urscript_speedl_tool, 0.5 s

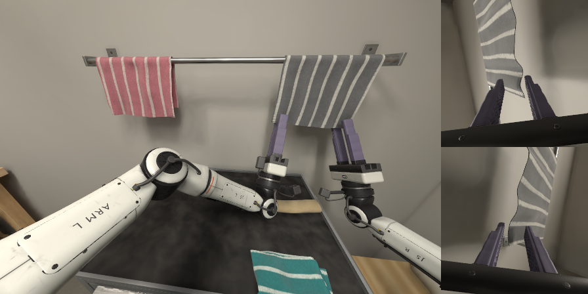R 370 153 427, -12 -80 58, -10 -58 -81, 38. L 187 143 440, 24 -80 55, 9 58 81, 39. Base. Head 15 28. Camera 1399, 0 47 88, 100 0 0

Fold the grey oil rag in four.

speedl(in_tool([0.000, 0.000, 0.001, 0.00, 0.00, 0.00]), a=5) # right
rq_move(205) # right
speedl(in_tool([0.000, 0.000, 0.000, 0.00, 0.00, 0.00]), a=5) # left
rq_move(205) # left
set_base([0.000, 0.000, 0.000])
set_head([0.00, 0.00])
